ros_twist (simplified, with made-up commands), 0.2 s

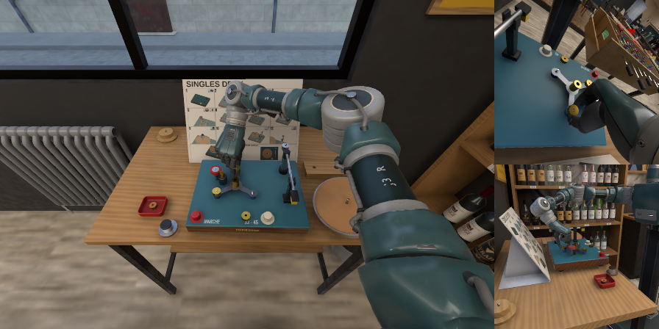R 568 -103 882, 0 -1 -100, -83 56 0, 11, tips 15 29 124, 15 64 125, 6 45 63, -10 43 56, -22 41 51. Base. Camera 133 -23 1344, 68 -18 -71, -26 -97 0

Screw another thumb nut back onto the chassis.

twist: {linear: {x: 0.000, y: -0.001, z: -0.002}, angular: {x: 0.00, y: 0.00, z: 0.09}}
gripper: {position: 0.000}
thumb: {thumb_x: -0.009, thumb_y: -0.014, thumb_z: 0.003}
index: {index_x: -0.001, index_y: 0.012, index_z: 0.003}
middle: {middle_x: 0.000, middle_y: 0.000, middle_z: 0.000}
ring: {ring_x: 0.001, ring_y: 0.001, ring_z: 0.006}
little: {little_x: 0.000, little_y: 0.000, little_z: 0.000}
cmd_vel: {linear: {x: 0.000, y: 0.000}, angular: {z: 0.00}}
